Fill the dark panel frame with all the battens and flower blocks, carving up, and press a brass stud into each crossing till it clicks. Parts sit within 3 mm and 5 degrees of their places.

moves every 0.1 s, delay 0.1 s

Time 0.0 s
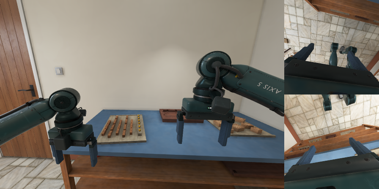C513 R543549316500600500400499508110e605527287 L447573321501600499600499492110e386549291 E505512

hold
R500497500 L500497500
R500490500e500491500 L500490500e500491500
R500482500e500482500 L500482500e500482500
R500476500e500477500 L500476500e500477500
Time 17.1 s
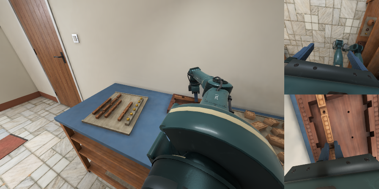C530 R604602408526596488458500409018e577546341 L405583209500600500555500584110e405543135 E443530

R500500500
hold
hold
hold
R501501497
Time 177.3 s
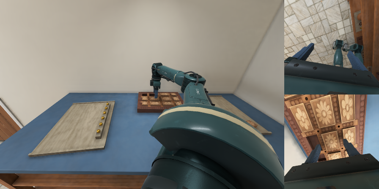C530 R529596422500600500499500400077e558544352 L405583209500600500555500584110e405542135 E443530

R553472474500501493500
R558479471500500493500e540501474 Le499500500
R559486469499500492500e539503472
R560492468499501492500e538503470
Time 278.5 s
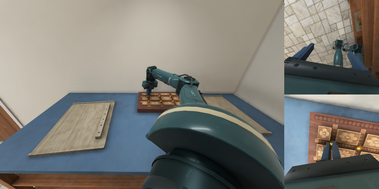C530 R514601432492598519593500537012e553547354 L405584209500600500555500584110e405542135 E443530

R503468468500500500539
R504476467
R503483470
R502490477
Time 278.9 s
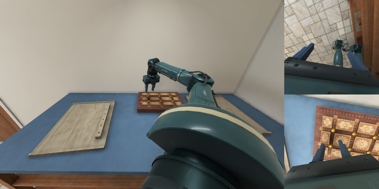C530 R516587420492598520593500537048e565543349 L405584209500600500555500584110e405542135 E443530

R501495485
R500498493
hold
R500500499
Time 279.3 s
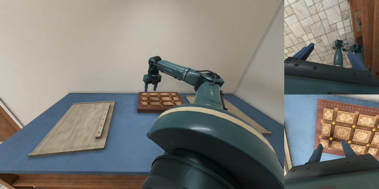C530 R516584413492598520593500537060e570541346 L405584209500600500555500584110e405542135 E443530

hold
hold
hold
hold
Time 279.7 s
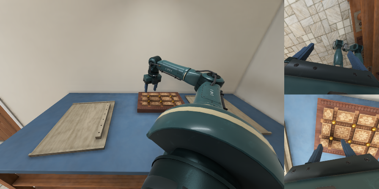C530 R516584413492598519593500537060e570541346 L405584209500600500555500584110e405542135 E443530

hold
hold
hold
hold
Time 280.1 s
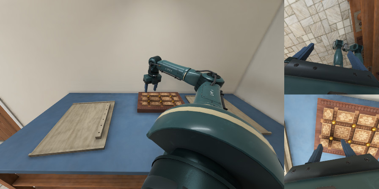C530 R516584413492598519593500537060e570541346 L405584209500600500555500584110e405542135 E443530

hold
hold
hold
hold
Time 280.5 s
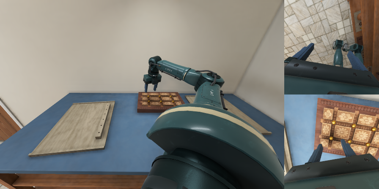C530 R516584413492598519593500537060e570541346 L405584209500600500555500584110e405542135 E443530

done
